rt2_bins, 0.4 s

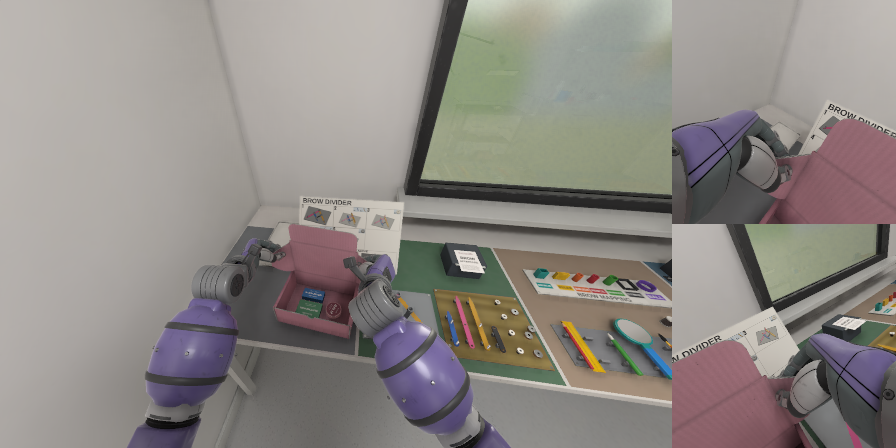R 550 -50 171, 63 44 -63, 58 -82 0, 0, tips 14 42 121, 20 55 124, 4 60 125, -13 66 121. L 580 171 172, 49 -60 -63, -77 -63 0, 0, tips 15 -44 121, 20 -57 124, 4 -59 125, -13 -64 121. Base. Camera 153 3 635, 77 3 -64, 3 -100 0

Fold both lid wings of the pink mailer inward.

0 127 135 128 128 128 128 254 127 127 129 129 129 128 128 129 128 128 128 128 125 122 128 128 128 128 255 128 129 129 128 127 129 128 126 129 128 128 128 128 128 128
